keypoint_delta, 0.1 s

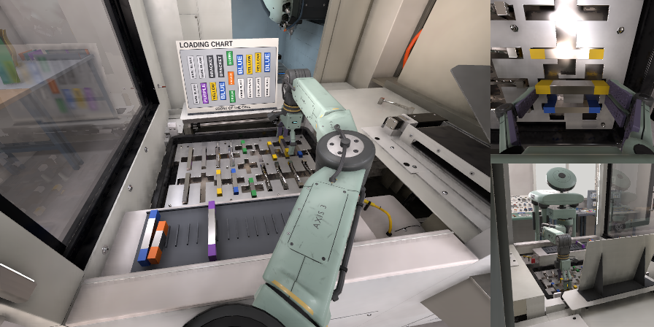R 163 457 642, 0 100 0, -13 0 99, 109. Base. Head -8 41. Camera 542, 0 66 75, 100 0 0

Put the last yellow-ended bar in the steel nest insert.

R500501499498501511502501491 B500500500
